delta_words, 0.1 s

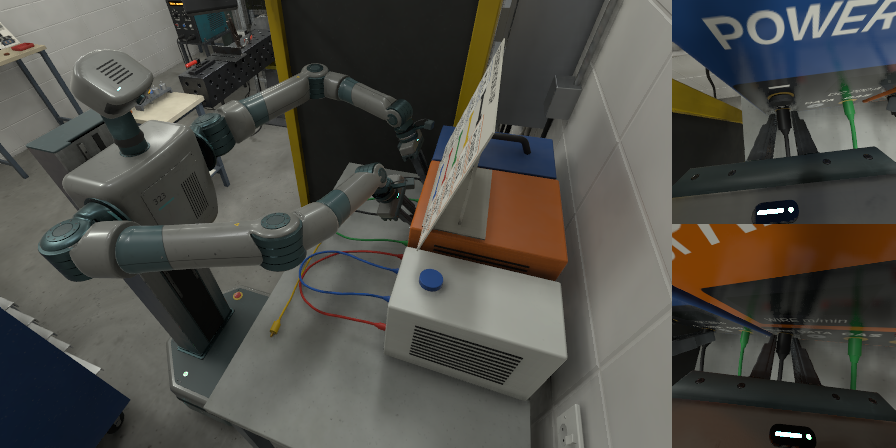R 206 765 779, 57 80 19, -32 42 -85, 27. L 281 764 978, 42 88 -21, -36 -5 -93, 27. Base. Camera 820, -4 71 71, 100 6 0

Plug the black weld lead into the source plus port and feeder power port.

R left 2 up 1 tipaway 0 open 10 L left 1 up 1 tipaway 0 open 10 B500500500
